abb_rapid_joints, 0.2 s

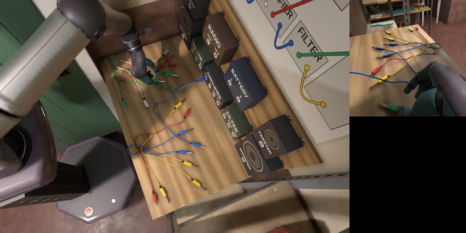R joints -27 79 22 69 116 -85 34, 530 173 77, 54 -36 -77, -56 -83 -1, 12, tips 16 28 124, 15 66 126, 6 43 74, -10 40 66, -22 39 59. Torso joints 840. Base. Camera 404 -233 892, 15 27 -95, 92 -38 4
MoveAbsJ [-26.8,78.9,22.1,69.5,116.2,-85.2,33.6], vmax, fine, tool0;
g_MoveTo 12.3;
Set_thumb [15.6,27.5,124.3];
Set_index [15.3,66.2,125.8];
Set_middle [6.3,43.4,74.3];
Set_ring [-9.8,40.3,65.8];
Set_little [-21.6,39.0,59.4];
Set_torso [840.0];
Set_base [0.0,0.0,0.0];

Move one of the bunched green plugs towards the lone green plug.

MoveAbsJ [-26.5,80.7,21.6,67.5,115.6,-84.5,32.9], vmax, fine, tool0;
g_MoveTo 11.3;
Set_thumb [15.6,28.5,124.3];
Set_index [15.3,66.6,125.7];
Set_middle [6.3,43.5,74.5];
Set_ring [-9.8,40.4,65.8];
Set_little [-21.4,39.0,59.5];
